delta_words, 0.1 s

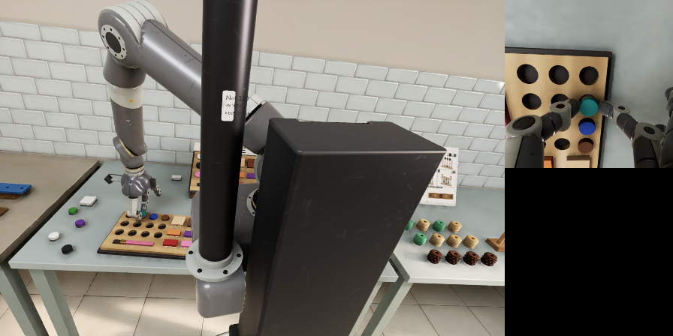R -344 643 756, 0 100 5, 0 -5 100, 24, tips 0 -25 176, 30 111 167, 0 23 178, -30 110 168. Base. Camera 689, 5 48 88, 99 -11 0

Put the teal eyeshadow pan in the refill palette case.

R left 1 down 1 near 1 tipaway 0 close 15t500503499i500500500m500496499r500500500 B500500500
